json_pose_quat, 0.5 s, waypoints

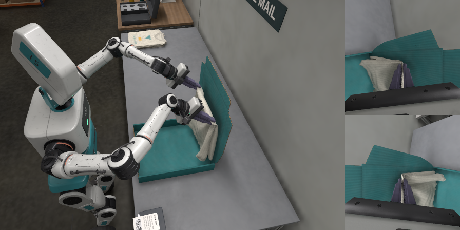R 708 -131 376, 79 -1 -62, -62 0 -79, 7. L 710 111 377, 78 0 -62, 62 -1 78, 7. Base. Camera 387 -763 1181, 14 65 -75, 98 -20 1
{"right": {"position": [0.708, -0.131, 0.376], "rotation": [0.308, -0.634, 0.638, -0.311], "gripper": 0.007}, "left": {"position": [0.710, 0.111, 0.377], "rotation": [0.308, 0.639, 0.634, 0.308], "gripper": 0.007}, "base": [0.000, 0.000, 0.000]}

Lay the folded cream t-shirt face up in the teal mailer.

{"right": {"position": [0.710, -0.131, 0.367], "rotation": [0.309, -0.633, 0.638, -0.311], "gripper": 0.008}, "left": {"position": [0.713, 0.111, 0.367], "rotation": [0.309, 0.639, 0.634, 0.308], "gripper": 0.006}}
